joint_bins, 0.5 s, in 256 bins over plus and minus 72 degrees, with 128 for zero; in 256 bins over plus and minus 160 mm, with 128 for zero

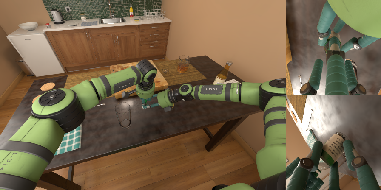R joints 88 59 -117 96 -31 20 -4, 549 -167 106, 40 71 -58, 2 -64 -77, 36. L joints 88 -13 -91 57 -105 80 -168, 540 -150 152, 26 -7 -96, -83 -52 -19, 39. Torso joints 834. Camera 129 -23 607, 69 -20 -69, -27 -96 0

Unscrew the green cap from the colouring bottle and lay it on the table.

128 128 128 128 128 128 128 79 128 128 128 127 128 128 127 30 128
